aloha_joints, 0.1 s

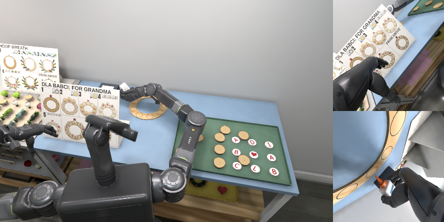R joints 105 30 -81 70 122 -38 -138, 750 -30 66, 87 42 -25, -49 80 -35, 38, tips 15 19 124, 21 72 126, 4 72 126, -12 72 122, -28 68 109. L joints 105 96 -42 130 120 -84 6, 340 310 146, 3 -3 -100, -79 61 -4, 96, tips 15 12 123, 21 -106 124, 4 -106 125, -13 -107 122, -28 -104 102. Torso joints 107. Base. Camera -246 -168 880, 70 -7 -71, -11 -99 -1
[1.836, 1.678, -0.726, 2.269, 2.093, -1.474, 0.109, 1.00, 0.015, 0.012, 0.123, 0.021, -0.106, 0.124, 0.004, -0.106, 0.125, -0.013, -0.107, 0.122, -0.028, -0.104, 0.102, 1.826, 0.520, -1.422, 1.227, 2.124, -0.667, -2.412, 0.39, 0.015, 0.019, 0.124, 0.021, 0.072, 0.126, 0.004, 0.072, 0.126, -0.012, 0.072, 0.122, -0.028, 0.068, 0.109, 0.107, 0.000, 0.000, 0.000]

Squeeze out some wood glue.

[1.836, 1.678, -0.727, 2.269, 2.092, -1.473, 0.109, 1.00, 0.015, 0.012, 0.123, 0.021, -0.106, 0.124, 0.004, -0.106, 0.125, -0.013, -0.107, 0.122, -0.028, -0.104, 0.102, 1.806, 0.522, -1.422, 1.241, 2.113, -0.650, -2.413, 0.24, 0.015, 0.032, 0.122, 0.021, 0.065, 0.124, 0.004, 0.069, 0.125, -0.012, 0.070, 0.122, -0.028, 0.068, 0.109, 0.107, 0.000, 0.000, 0.000]
